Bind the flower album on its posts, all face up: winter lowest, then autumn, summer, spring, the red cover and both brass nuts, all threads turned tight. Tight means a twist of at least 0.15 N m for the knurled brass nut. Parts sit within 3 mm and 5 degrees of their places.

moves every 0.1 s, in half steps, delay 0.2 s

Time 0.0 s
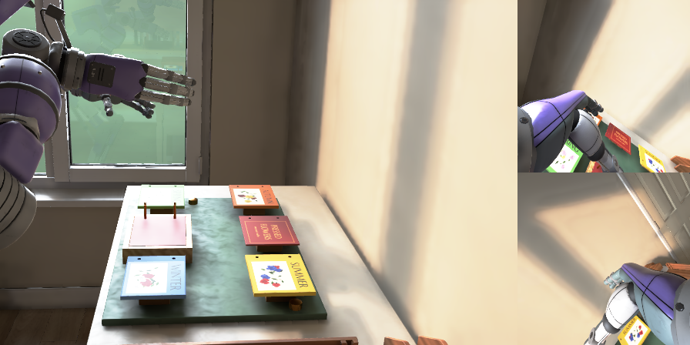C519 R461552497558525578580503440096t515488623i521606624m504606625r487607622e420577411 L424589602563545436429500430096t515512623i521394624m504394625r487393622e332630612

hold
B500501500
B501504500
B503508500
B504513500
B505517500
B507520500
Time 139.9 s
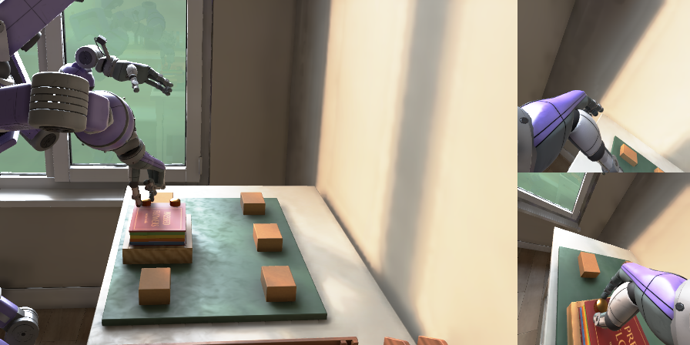C519 R436639582500600500551500586016t515525624i515569626m506543574r490540566e417563492 L424589681562545436428500430096t515512623i521394624m504394625r487393622e332630691

Rt500504500i500495499
Rt500505500
Rt500502500i500497500
Rt501505499i501494499r500500499
Rt501513496i502486496m500500497r500500497
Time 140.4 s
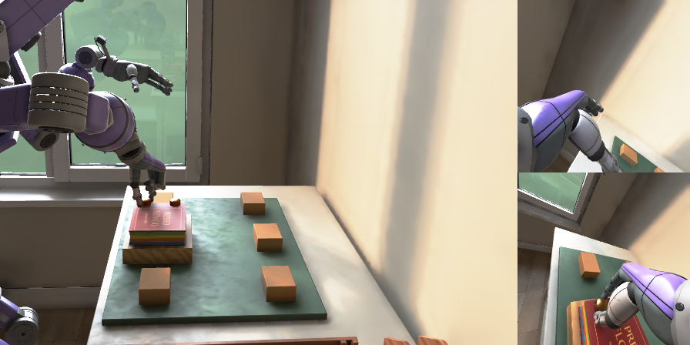C519 R436640582500600500551500586011t515528624i515565626m506543574r490540566e417563492 L423589681562545436428500430096t515512623i521394624m504394625r487393622e332630691

Rt502519494i503481493
Rt501517495i502483494m500500497r500500497
R500498500i502483494m500500497r500500497
R498498501500512500500m500500497
R498500501500550500500i503484495m500500497r500500497e513536506
R500500500500586500500t502515496i502485496m500500497r500500497e530544529
R502498499500602500500t503514496i502486496m500500497
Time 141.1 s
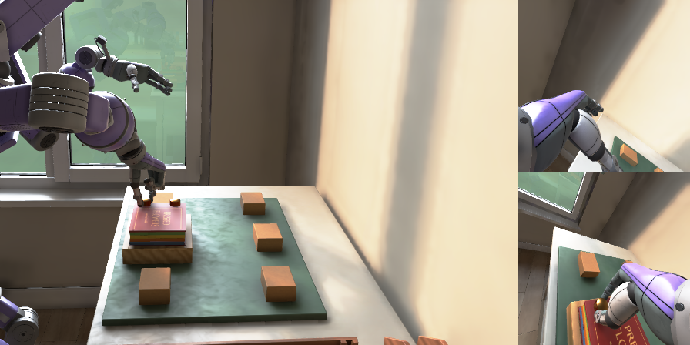C519 R436640582500600500554500584009t515529624i515564625m506543569r490540561e418564492 L423589681562545436428500430096t515512623i521394624m504394625r487393622e332630691

R502498499499608498500t504513496m500500497r500501497
R500500500499608498500t503512497i502488496m500500497e554498612
R500500500499610498500t502511497i501489497m500501498e547490617
R500500500500608500500t502510497i502490497m500501498r500501499e532494612
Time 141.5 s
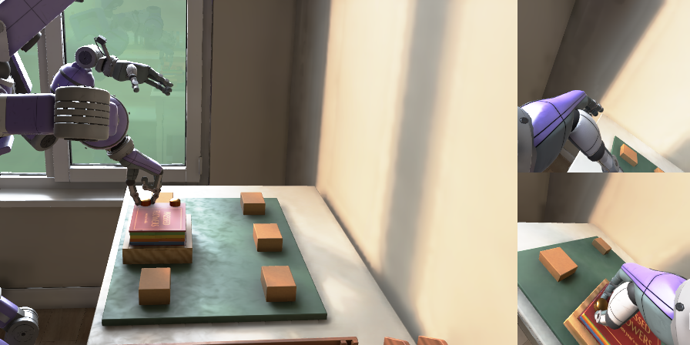C519 R436640582499600500595501530009t514529624i515563625m507543566r490541558e426569503 L423589681562545436428500430096t515512623i521394624m504394625r487393622e333630692

R500500500498610501500t502509498i501491498m500501499e520474608
R500500500498608501500i501492498m500501499r500502499e506454600
R500498500498610501500t503510498i501491498e496450591
R500498500498610501500
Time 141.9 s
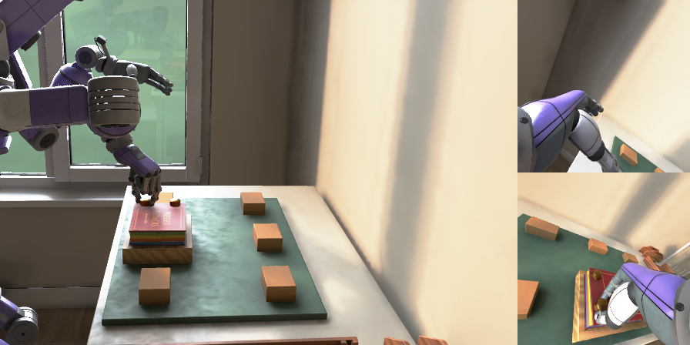C519 R436640582500600501588501452010t514529624i516563625m507544563r490542556e433567526 L424589681562545436428500430096t515512623i521394624m504394625r487393622e332630691

R500500500498608501500t502509498e499496543
R500500500500608500500t502508498i501492497e497492531
R500498500500608500500t502507498i501494498
R500500500500606500500t502506499m500500501r500499501
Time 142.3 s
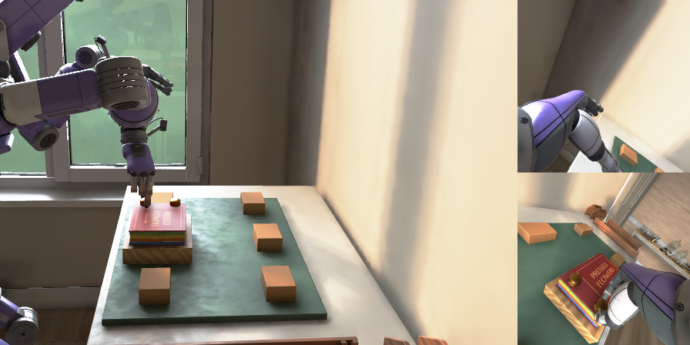C519 R436640582500600500526500403011t514529624i515564626m507545563r490544555e433562541 L424589681562545436428500430096t515512623i521394624m504394625r487393622e332630691

R502500499501608502500t502507498i501493498e505518479
R502500499500606500500t502510497i501490497
R500500500500606500500t502511497i501489497
R499500498500606500500t503511497i502488496
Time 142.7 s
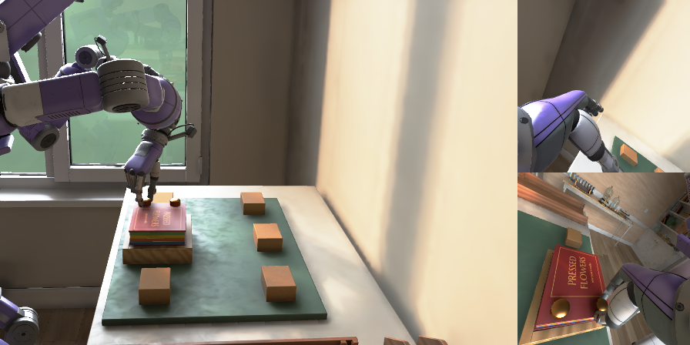C519 R436640582500600500448500415011t514529624i515564625m507545563r490543556e433564541 L424589681562545436428500430096t515512623i521394624m504394625r487393622e333630692

R501498497500606500500t503513497i502486496
R499498498500608500500m500500499
R499500498502606499500t503514496r500501499
R499500498502608499500
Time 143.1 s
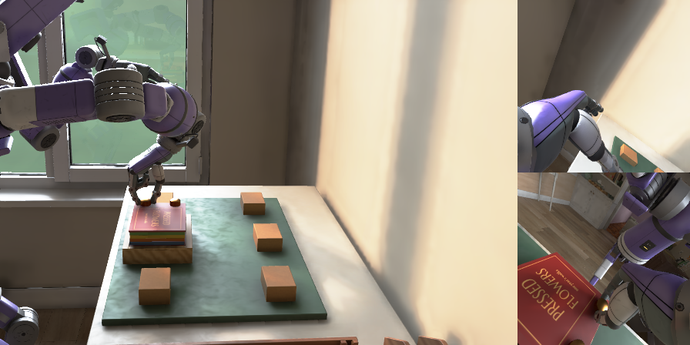C519 R436640582500600500402500479010t515529624i515564625m507545563r490543556e434567529 L424589681562545436428500430096t515512623i521394624m504394625r487393622e333630692

R501500497500606500500t502512496i502488496
R499500498500606500500t502511497i502488497
R499500498502606499500t502510498i501489497
R499500498501602497500i502488497e455494421
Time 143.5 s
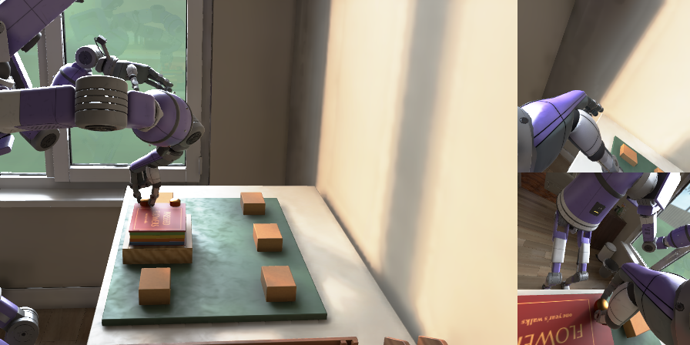C519 R436640582500600499416500555010t515530624i515564625m507545562r490544555e429567511 L423589681562545436428500430096t515512623i521394624m504394625r487393622e333630692

R500500500501594497500t502509498i501490497
R500498500502562499500t501504499i501496499
R498498501502524499500t500500499i500501500
Rt500499500
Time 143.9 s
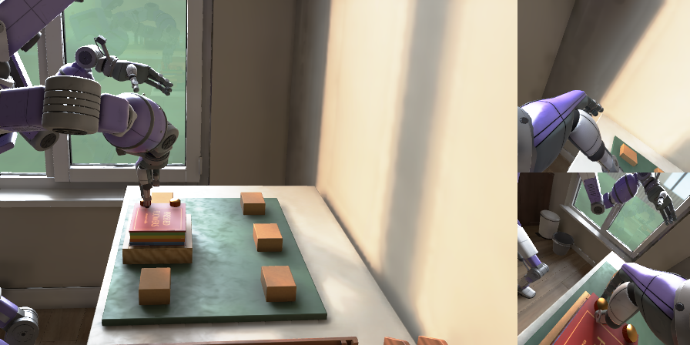C519 R436640582500600499477501597010t515530624i515564625m507545562r490544555e421564496 L423589681562545436428500430096t515512623i521394624m504394625r487393622e333630691

Rt500498500i500502500
Rt500498500i500502500
Ri500502500
Rm500500501r500500501
R500502500500496500500i500501500m500499505r500498505
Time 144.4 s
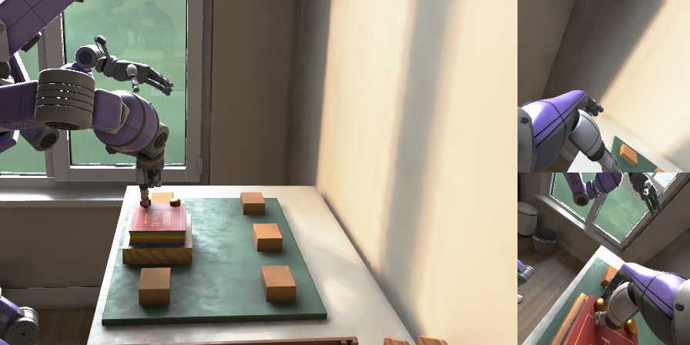C519 R436640582500600500488500599015t514527624i515567625m507545562r490544555e419562495 L423589681562545436428500430096t515512623i521394624m504394625r487393622e333630691

R500502500500466500500t501499500m500498507r500499505e511536502
R500500500500426500500m500499508r500499505
R502500499500402500500m500500503r500499505
R501500502500394500500m500500502
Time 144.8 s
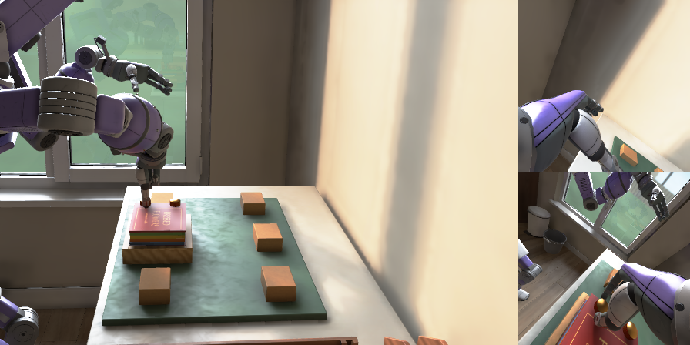C519 R436640582500600500470500595015t515526624i515568626m507543568r490542560e420565495 L423589681562545436428500430096t515512623i521394624m504394625r487393622e333630691

R499500503500392500500m500500502r500498504
R498500501500392500500
R500500500498392501500m499500502
R500500500497392499500m499500502e526494595
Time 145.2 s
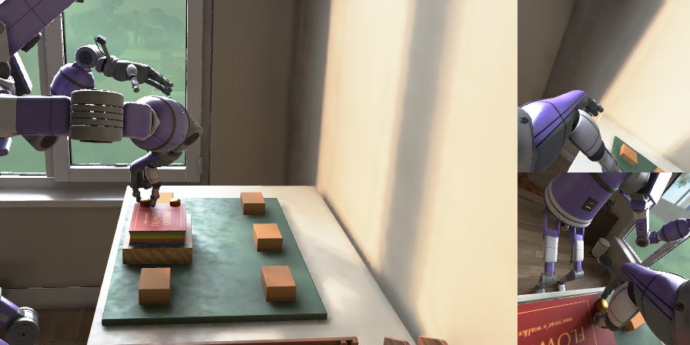C519 R436640582500600501412500547016t515525624i515569626m507543571r490540565e429572508 L423589681562545436428500430096t515512623i521394624m504394625r487393622e333630692

R501500502499392498500e517484590
R500500500499392498500
R500500500499392498500
R500500500499392498500e502484555
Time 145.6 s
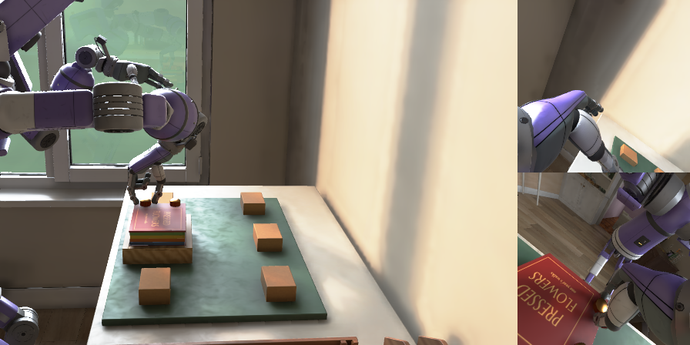C519 R436640582500600501405500469016t515525624i515569626m506543573r490540566e434572527 L423589681562545436428500430096t515512623i521394624m504394625r487393622e332630691

R500500500499392498500e496468546
R500500500499390498500e492454540
R500500500499394498500e489452532
R500500500500394500500
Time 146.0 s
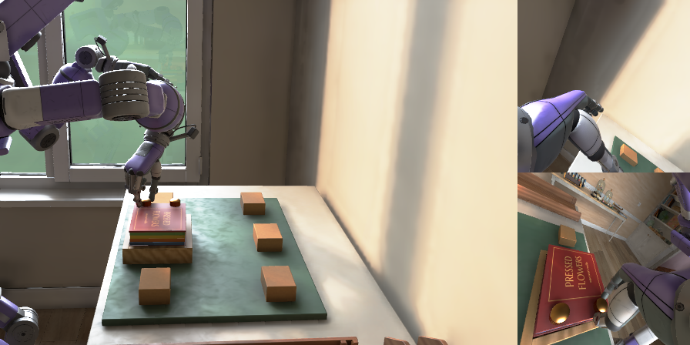C519 R436640582500600501457501410016t515525624i515569626m506543574r490540566e434568539 L424589681562545436428500430096t515512623i521394624m504394625r487393622e332630691

R500500500498394501500
R500500500500392500500e493474481
R500500500500394500500
R500500500500394500500
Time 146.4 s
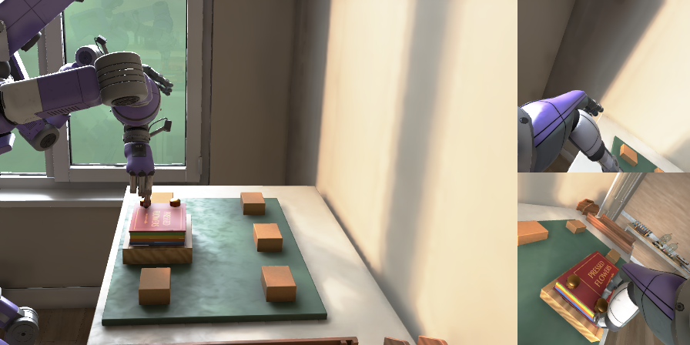C519 R436640582500600500535500406016t515525624i515569626m506543574r490540566e432560541 L423589681562545436428499430096t515512623i521394624m504394625r487393622e332630691

R500500500500394500500
R500500500500392500500
R500500500500394500500e485512394
R500500500503394501500e477542372
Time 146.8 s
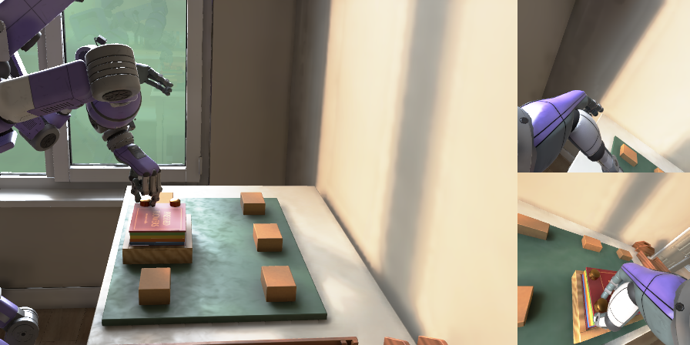C519 R436640582500600500592500461016t515525624i515569626m506543574r490540566e431556532 L423589681562545436428500430096t515512623i521394624m504394625r487393622e332630691

R502500499503394501500e465558357
R501500497502394499500
R501500497500398500500
R502500499500406500500
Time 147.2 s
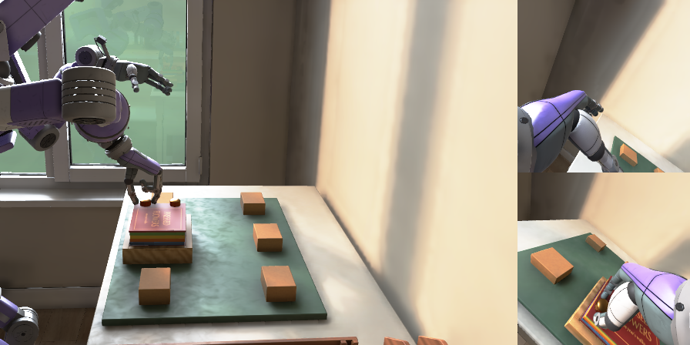C519 R436640582499600500592501538016t515525624i515569626m506543574r490540566e426562506 L423589681562545436428500430096t515512623i521394624m504394625r487393622e332630691

R504500500502424499500
R504500500503458501500e487488488
hold
R502500499500500500500
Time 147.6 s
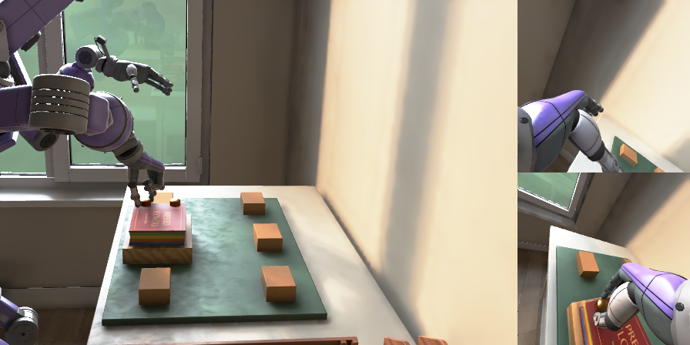C519 R436640582500600500553500585016t515525624i515569626m506543574r490540566e418564492 L423589681562545436428500430096t515512623i521394624m504394625r487393622e332630691

hold
hold
Rt500503501i500495500
Rt500504500e500510496
Rt500504500i500495500
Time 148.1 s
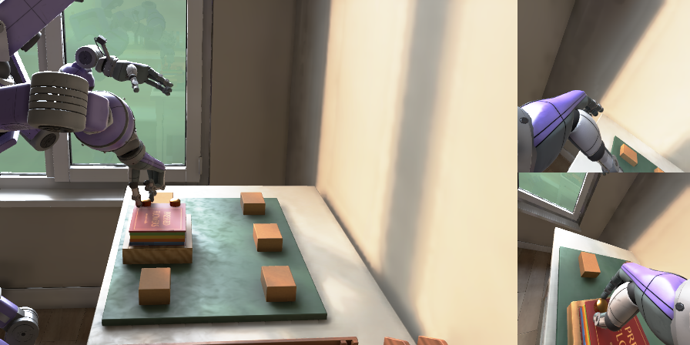C519 R436640582500600500551500586016t515525624i515569626m506543574r490540566e417563492 L423589681562545436428500430096t515512623i521394624m504394625r487393622e332630691

R502502499500506500500i500497499
R500504500500540500500t501511498i501489497m500501499r500501499e510534505
R500502500500580500500t501519495i502482494m500500497r500500497e526554518
R500500500500604500500t503522493i503480493
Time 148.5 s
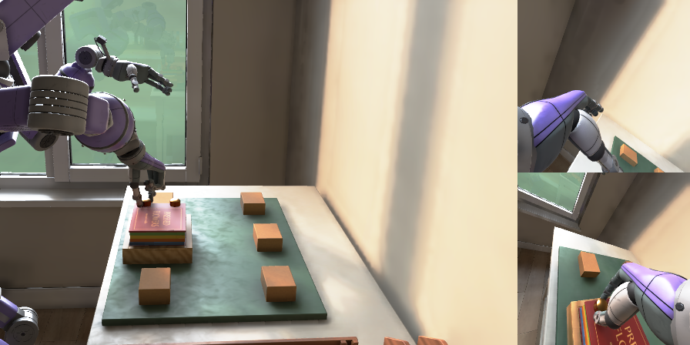C519 R436640582500600500553500585011t515528624i516565626m506543574r490540566e417564491 L423589681562545436428500430096t515512623i521394624m504394625r487393622e332630691

R502500499500612500500t504519494m500500497r500500497
R500500500500614500500t503513496i502486496m500500497r500500497e560498612
R500500500499612498500t503514496m500500497e551494622
R501502502497610499500m500500497r500500497e540490620
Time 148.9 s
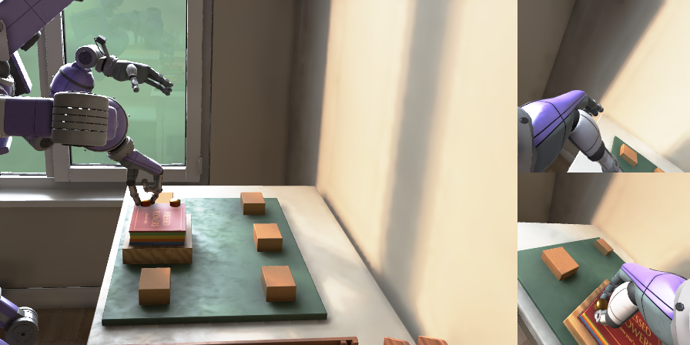C519 R436640582499600500594501533009t514530624i516563625m506543571r490540563e426572501 L423589681562545436428500430096t515512623i521394624m504394625r487393622e332630691

R498502501498610501500m500500497r500501497e523466615 Le501500502
R498502501498610501500e507440607
R499502498498614501500t503512497i501488497m500500497r500501498e496440596
R500500500498614501500r500501498e496470568
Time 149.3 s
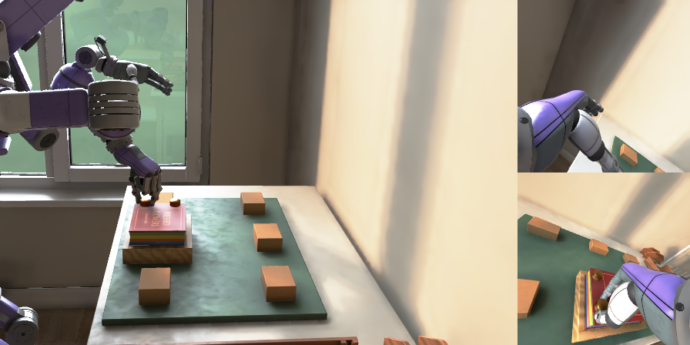C519 R436640582500600501588501453009t514529624i516563625m506543567r490540559e433568526 L423589681562545436428500430096t515512623i521394624m504394625r487393622e332630691

R500500500498612501500m500501498
R500502500501610502500i502488497r500501499
R500502500501612502500t502511497i501489497m500501499r500501499e505522502
R500502500500608500500t502510497i501490497
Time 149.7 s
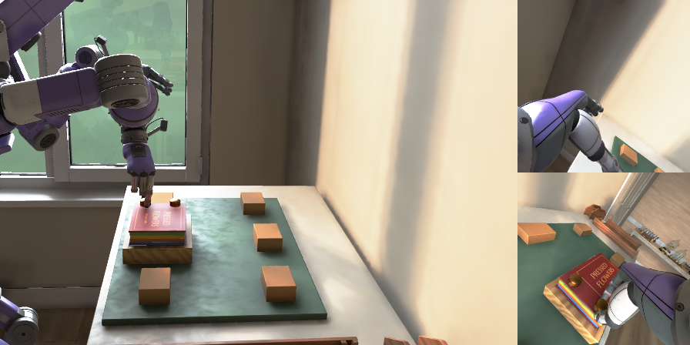C519 R436640582500600500525500403010t515529624i515564626m506544564r490542557e433562541 L423589681562545436428499430096t515512623i521394624m504394625r487393622e332630691

R501502502500610500500i501491497
R500502500502600499500t502509498
R500502500502586499500t502510498i502490497e500506468
R500502500500578500500t502513496i502487496
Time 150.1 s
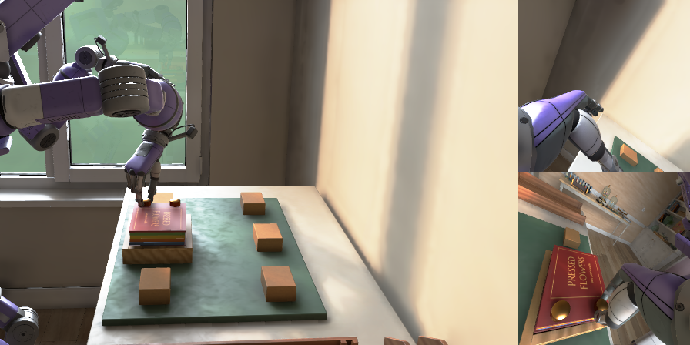C519 R436640582500600499445499416010t515529624i515564626m506545563r490543556e434567539 L423589681562545436428500430096t515512623i521394624m504394625r487393622e332630691

R501502502500576500500t502516495i502485495
R500502500502574499500e498514449
R500502500502574499500i502484495
R500500500502568499500t503516495
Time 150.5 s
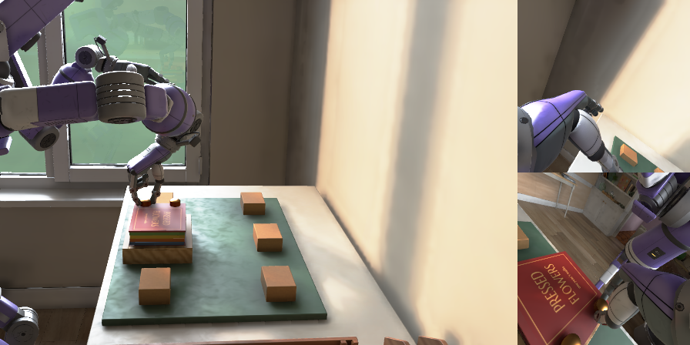C519 R436640582500600499407500462010t515529624i516564625m506545563r490543556e434568532 L423589681562545436428500430096t515512623i521394624m504394625r487393622e332630691

R501500502500562500500t504517495
R501500502500556500500
R502500499502556499500
R502500499502556499500t505516496i502485496
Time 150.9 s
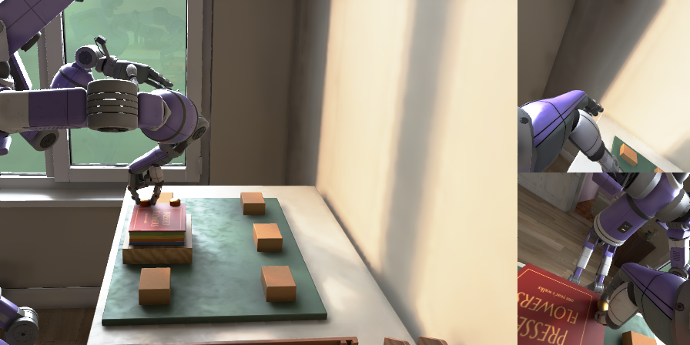C519 R436640582500600499401500513010t513529624i515563625m506545563r490543556e433570520 L423589681562545436428500430096t515512623i521394624m504394625r487393622e332630691

R502500499500556500500
R502502499500556500500
R502502499502556499500t507514496i501487496
R502502499502556499500t508512497i501489497
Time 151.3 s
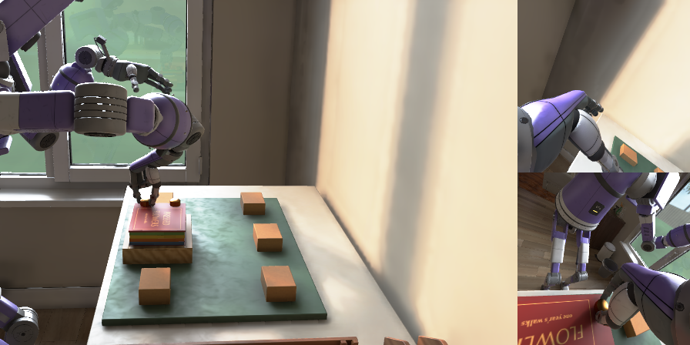C519 R436640582500600500415500552010t512529624i516563626m506545563r490543556e429570510 L423589681562545436428500430096t515512623i521394624m504394625r487393622e332630691

R502502499499554498500t507510498i501491498e477484464
R502500499499536498500t503504499i501496499
R502498499500514500500t499500500i499500500
R503498501500504500500t498499500i499501500
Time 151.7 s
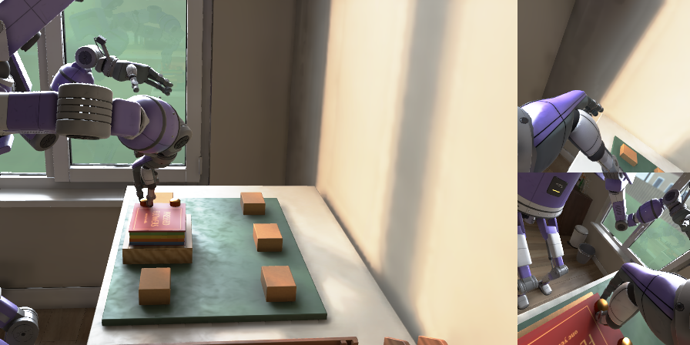C519 R436640582500600500443500582010t512529624i516564626m506545563r490543556e425568501 L423589681562545436428500430096t515512623i521394624m504394625r487393622e332630691

Rt499498500i500501500
R500500500t499498500i500501500
Rt500496500i500504500m500500501r500500501
Rt502497500i500504499m500498504r500498505
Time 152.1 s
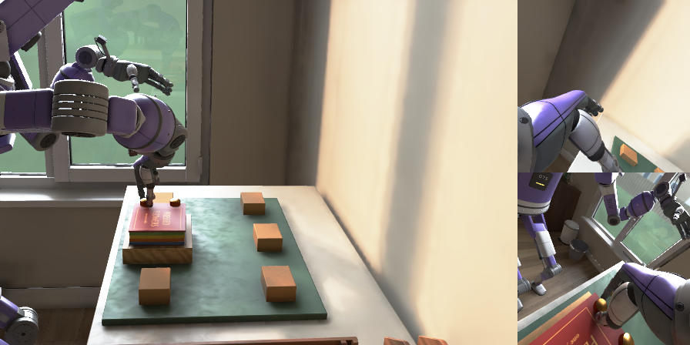C519 R436639582500600500448500586013t512527624i515566626m506545563r490543556e424567500 L423589681562545436428500430096t515512623i521394624m504394625r487393622e332630691

Ri500502499m500500506r500499505
Rt503504500i500496499m500499510r500498509
R500502500t502506500
R500504500m500500505
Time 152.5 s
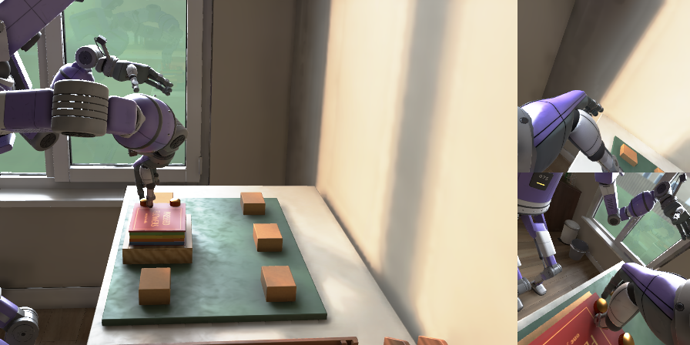C519 R436640582500600500448500586017t513524624i515569625m506544568r490541560e424567500 L423589681562545436428500430096t515512623i521394624m504394625r487393622e332630691

Rt501505500i500497500
Rt501509498i501493498
R500502500500512500500t503521493i503481494m500500497r500500497
R500502500500528500500t504530487i505471488
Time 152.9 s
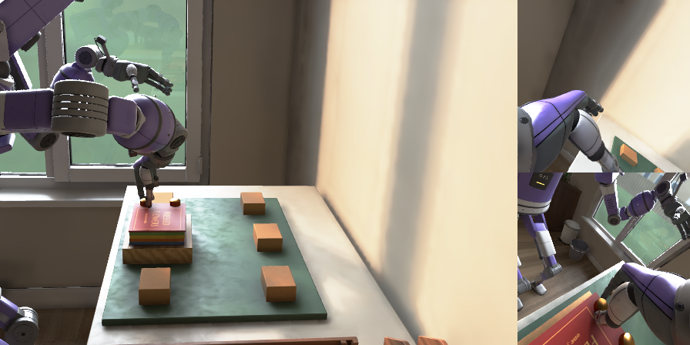C519 R436640582500600500448500586011t515529625i515566625m506543574r490540566e424567500 L423589681562545436428500430096t515512623i521394624m504394625r487393622e332630691

R500500500500536500500t504528488i504473489m500500497r500500497
R498500501500536500500m500500497r500500497e484498474
R500500500500538500500t506524491i504477491m500500497r500500497e484504474
R500500500500538500500t507526490i503474489m500500497
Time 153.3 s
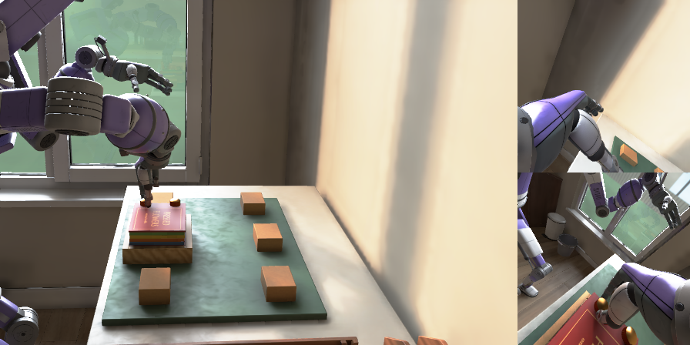C519 R436640582500600500467500594008t512531623i516564625m506543571r490540563e422566497 L423589681562545436428500430096t515512623i521394624m504394625r487393622e332630691

R500500500500538500500t508525491i502475490m500500497r500500497
R500500500500536500500t509524491i503477491m500500497
R503500501502536499500t511523492i504478492m500500497r500501497
R503498501503536501500t510519494i503482494e493440520
